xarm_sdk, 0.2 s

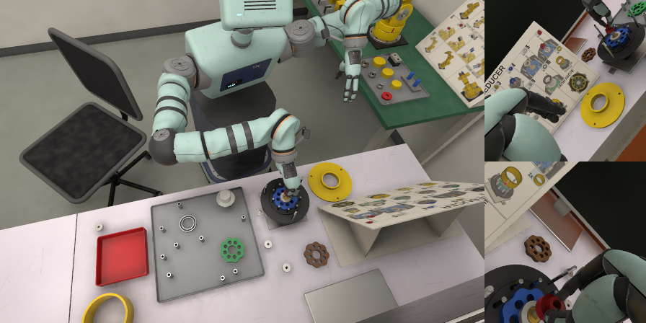R 609 -83 136, 0 0 -100, 98 -21 0, 5, tips 13 28 104, 13 52 105, 6 38 53. L 419 210 241, 0 0 -100, -94 33 0, 81, tips 13 10 103, 18 -89 104, 3 -90 105. Base. Camera 827 -345 832, -45 23 -86, 45 90 1
right.set_servo_cartesian([609.1, -83.3, 135.9, 179.9, -0.1, 77.7])
right.set_gripper_position(52)
right.move_thumb(12.8, 27.5, 104.4)
right.move_index(12.9, 52.4, 104.8)
right.move_middle(5.7, 37.6, 52.8)
left.set_servo_cartesian([419.2, 210.1, 241.0, -179.7, -0.1, -109.6])
left.set_gripper_position(850)
left.move_thumb(12.7, 10.3, 103.3)
left.move_index(17.8, -89.0, 104.3)
left.move_middle(3.4, -89.5, 105.3)
base.move(0.0, 0.0, 0.0)

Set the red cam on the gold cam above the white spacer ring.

right.set_servo_cartesian([610.2, -84.1, 128.3, 179.9, -0.1, 77.7])
right.set_gripper_position(0)
right.move_thumb(14.1, 40.2, 100.4)
right.move_index(14.7, 41.5, 101.3)
right.move_middle(5.6, 37.1, 53.5)
left.set_servo_cartesian([419.3, 210.2, 241.0, -179.7, -0.1, -109.6])
